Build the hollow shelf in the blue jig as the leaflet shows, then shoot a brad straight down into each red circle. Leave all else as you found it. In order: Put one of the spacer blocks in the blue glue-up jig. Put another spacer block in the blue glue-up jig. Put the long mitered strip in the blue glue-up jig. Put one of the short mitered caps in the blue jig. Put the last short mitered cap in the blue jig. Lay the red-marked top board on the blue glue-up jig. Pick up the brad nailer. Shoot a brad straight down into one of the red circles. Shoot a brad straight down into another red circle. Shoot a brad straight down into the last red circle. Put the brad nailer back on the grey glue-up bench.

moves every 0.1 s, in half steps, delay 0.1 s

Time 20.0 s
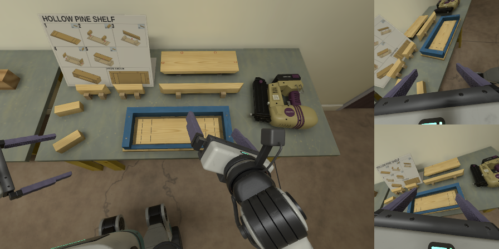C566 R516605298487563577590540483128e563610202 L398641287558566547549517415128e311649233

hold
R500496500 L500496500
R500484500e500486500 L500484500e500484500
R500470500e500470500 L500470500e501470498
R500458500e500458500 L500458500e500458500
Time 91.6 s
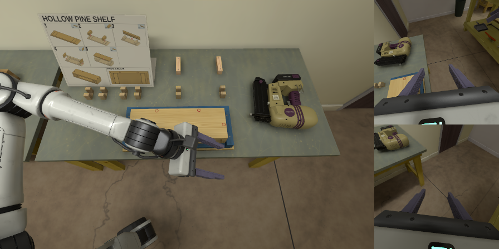C566 R596638183550574546568500426074e541607083 L526632279574567493491500400080e404580303

B544500500
B552500500
B559500500
B563500500
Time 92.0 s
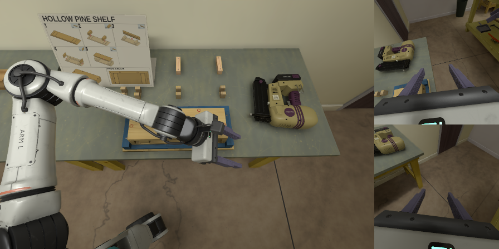C566 R612638192550574545568500426074e556607092 L542632288574567493491500400080e420580312

B565500500
B566500500
B564500500
B560500500
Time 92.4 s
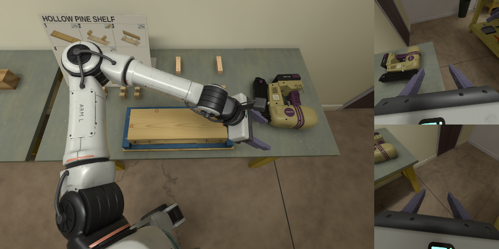C566 R637638206550574545568500426074e581607106 L567632302574567493491500400080e445580326

B554500501
B546500501
B537500500
B527500500
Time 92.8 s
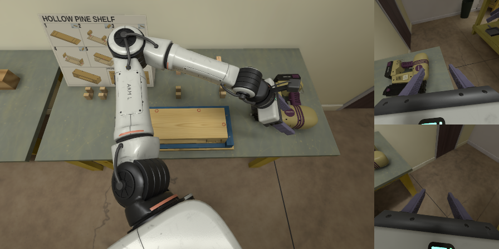C566 R658639219549574545568500426074e602607119 L588633315574567493491500400080e465580338

B516500500
B505500501
B500500506
B499500514
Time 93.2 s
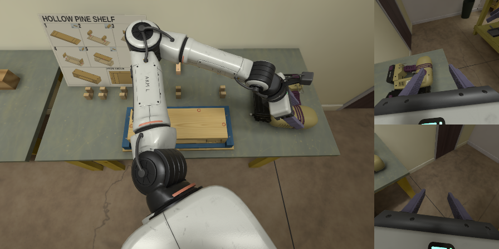C566 R665639223549574545568500426074e609607123 L595633319574567493491500400080e472580342

B500500524
R501500502 B500500533
L498500501 B500500542
R499500502 B500500550
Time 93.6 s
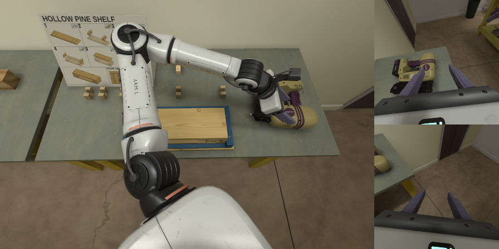C566 R663638233546574549573500431074e615607130 L587633324574567498497500400080e463580340

R499500502 B501500557
B501500562
B500500568
L498500499 B500500573
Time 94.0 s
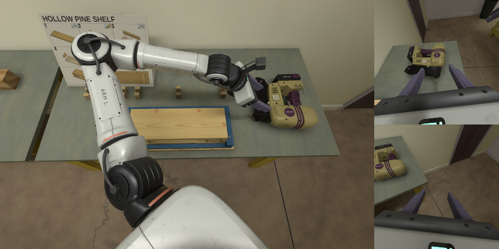C566 R657638260538574556583500444074e626607150 L566633337574567511514500401080e441580331

B500500577
R499500502 B500500579
B499500580
B499500581
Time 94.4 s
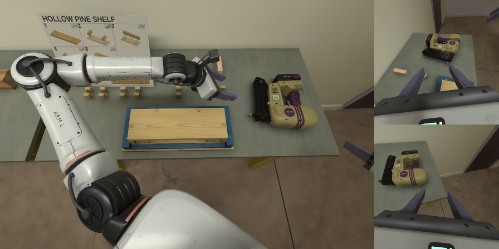C566 R640638294524574563594500465074e636607180 L534633348569567527537500407080e414580313

B500500580
L499500502 B500500578
B500500575
B500500572
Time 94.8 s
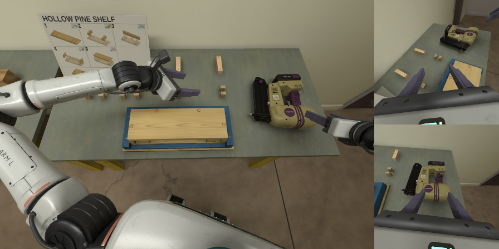C566 R615638325508574567599500489074e639607213 L499633351561567543558500419080e391580289

B500500567
B500500561
L502500499 B500500554
R502500499 B500500547
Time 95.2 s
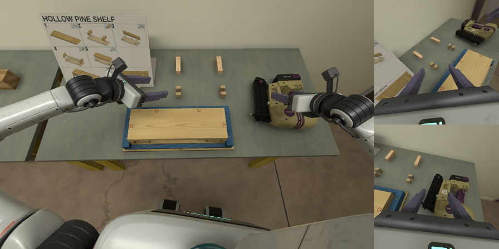C566 R589638346494574567600500509074e635607241 L470633348551567555574500432080e377580264

L502500501 B500500539
B500500530
B500500521
R502500499 L502500501 B500500512
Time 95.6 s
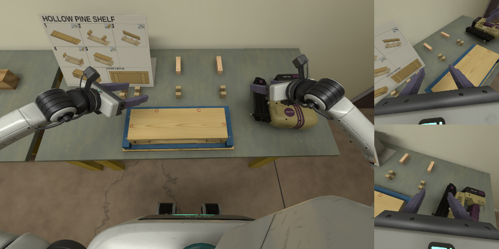C566 R571638355486574566598500521074e630607257 L453632342544567561581500442080e371580248

hold
R502500499 L502500501
hold
hold
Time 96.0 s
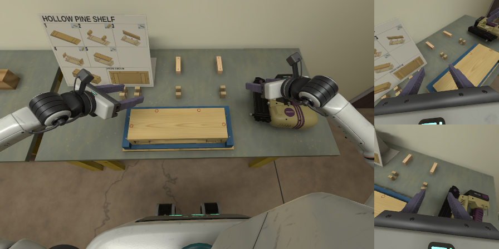C566 R569638356484574565597500523074e629607259 L451632341542567561583500444080e370580246

hold
R529508502494504498500
R559518504488510499500
R584524505484516500500
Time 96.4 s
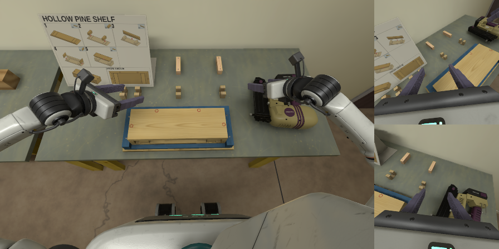C566 R571639356486575564597500522074e629607259 L451632341542567561583500444080e371580246

R600530505482518499500
R609532505480518498500
R609532505478518496500
R609530505478520496500
